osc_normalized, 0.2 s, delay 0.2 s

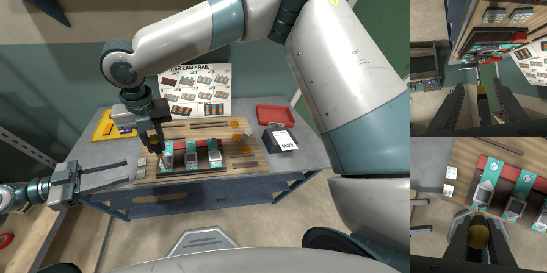R 417 121 212, 0 3 -100, 20 -98 -3, 29. L 374 238 155, 33 -91 -26, 94 34 0, 54. Base. Camera 131 -6 575, 65 -7 -75, -11 -99 0

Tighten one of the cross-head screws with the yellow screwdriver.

[-0.001, -0.001, 0.021, -0.001, 0.001, -0.184, 0.68, 0.000, 0.000, 0.000, 0.000, 0.000, 0.000, 0.15, 0.000, 0.000, 0.000]
